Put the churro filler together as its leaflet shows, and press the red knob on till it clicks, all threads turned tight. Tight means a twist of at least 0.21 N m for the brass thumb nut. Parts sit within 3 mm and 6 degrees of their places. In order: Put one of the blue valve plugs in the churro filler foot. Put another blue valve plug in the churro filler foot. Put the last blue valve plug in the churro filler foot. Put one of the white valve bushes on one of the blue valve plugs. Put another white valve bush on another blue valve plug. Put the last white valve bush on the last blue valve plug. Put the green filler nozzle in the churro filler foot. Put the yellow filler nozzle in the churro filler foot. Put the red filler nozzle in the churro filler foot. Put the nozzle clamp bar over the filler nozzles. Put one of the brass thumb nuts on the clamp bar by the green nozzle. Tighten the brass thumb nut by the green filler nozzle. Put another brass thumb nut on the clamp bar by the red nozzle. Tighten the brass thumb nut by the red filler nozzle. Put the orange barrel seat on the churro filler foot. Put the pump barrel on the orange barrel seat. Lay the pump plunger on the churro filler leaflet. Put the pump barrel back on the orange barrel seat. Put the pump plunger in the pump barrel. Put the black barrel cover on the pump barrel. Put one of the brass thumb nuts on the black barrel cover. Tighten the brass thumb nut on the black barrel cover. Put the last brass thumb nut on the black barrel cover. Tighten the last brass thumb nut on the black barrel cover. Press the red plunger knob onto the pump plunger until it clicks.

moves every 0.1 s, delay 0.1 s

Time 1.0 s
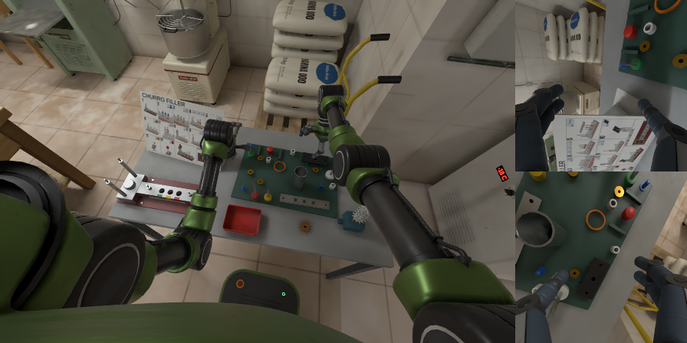C559 R557681394475596515462476589092t500445646i512554647m488554647e561605316 L479672390517561578487580441105t500562646i512439647m488439647e454652280 E512559

R486481505511461504500t500522499i500483500m500483500 L490488426505501499500t500496500i500504500m500504500
R486479503511460502500t500504500i500496500m500496500 L490489426503501499500t500496500i500504500m500504500
R488477500510460501500t500502500i500496500m500496500 L489491426501502500500t500496500i500504500m500504500
R490474498509460499500t500501500i500499500m500499500 L489492426t500496500i500505500m500505500
R494472495509461497500t500505500i500497500m500497500 L488494426498502501500t500496500i500505500m500505500
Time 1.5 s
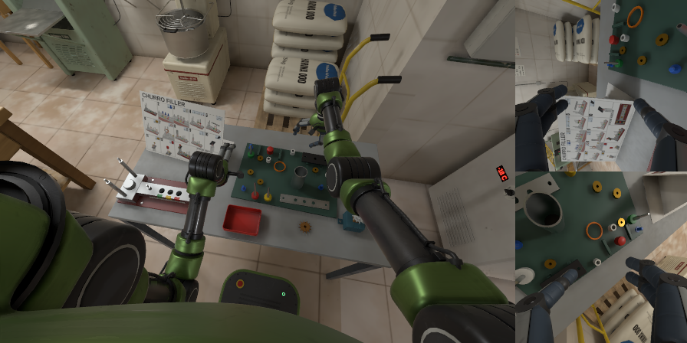C559 R551674396463592512424463553068t500457646i512543647m488543647e558612312 L474668361520556581487583446094t500556646i512445647m488445647e447655251 E512559

R496470494509461496500t500519496i500486498m500486498 L488496426496502501500t500500499i500501500m500501500
R499468492508461494500t500504500i500495500m500495500 L488501427493502501500t500487500i500509500m500509500
R502465490508461492500t500502500i500498500m500498500 L487505428491502502500t500496500i500504500m500504500
R507463488507461489500t500496501i500499500m500499500 L487512429489501503500t500495500i500505500m500505500
R511461486507462487500i500498500m500498500 L487519432487501503500t500493500i500506500m500506500
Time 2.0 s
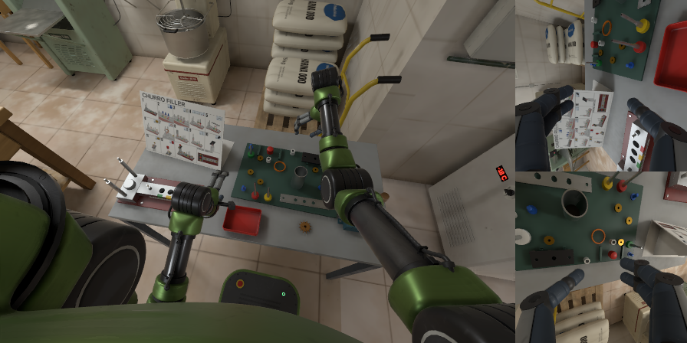C559 R550662394466594503406465503051t500467645i512535647m488535647e555618308 L469668333521562576484578440077t500547646i512453647m488453647e440649225 E512559

R514458484506463485500 L487526434485501504500t500483498i500513499m500513499
R518456481506464483500 L486532437484502504500t500495500i500504500m500504500
R520456481505467483500 L486536439483502505500t500504500i500498500m500498500
R520459481504472483500 L486540441482501505500
R518465483503477485500 L486543443482501505500t500505500
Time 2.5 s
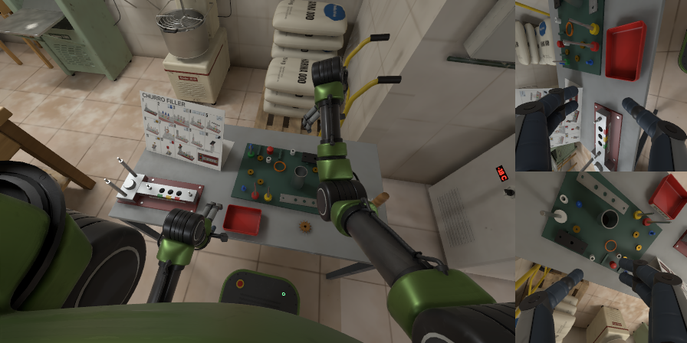C559 R557646388486599499411487456050t500466645i512533646m488533646e553624303 L464679308518577561479564426065t500541645i512459647m488459647e435638206 E512559

R515472485502483487500 L486545444481501505500
R511481489502488491500 L486544445482501505500
R507489493 L486542446482500505500
R503495496 L487538449484500505500
L487533453485500505500
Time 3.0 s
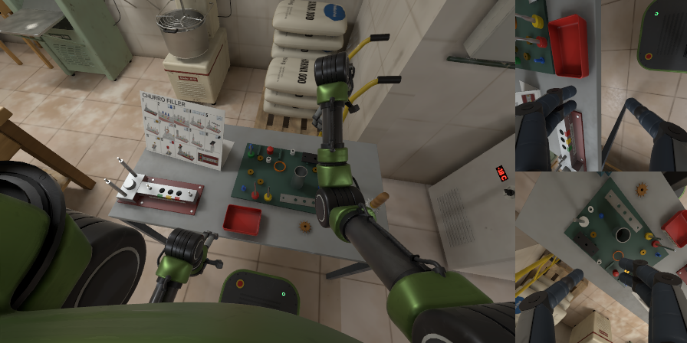C559 R562637384500600500421500439050t500466645i512533646m488533646e553627300 L458697287513590541474543413070t500544645i512457647m488457647e432631197 E512559

L489528460487500504500
L491522466490500503500
L494515476493500502500
L496508485
hold
